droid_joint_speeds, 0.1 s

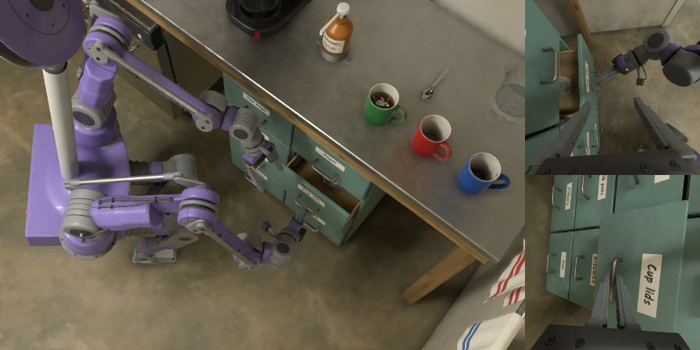R joints 11 56 143 68 68 3, 572 -101 58, 43 77 -47, 34 35 87, 10. L joints -22 8 112 6 55 153, 460 -65 263, 29 -30 -91, -72 -70 0, 80. Torso joints 32. Camera 370 -714 1827, 4 39 -92, 100 -8 1

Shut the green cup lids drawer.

[-0.17, 0.08, -0.22, -0.03, -0.15, 0.07, 1.00, 0.00, 0.00, 0.00, 0.00, 0.00, 0.00, 0.00, 0.000]
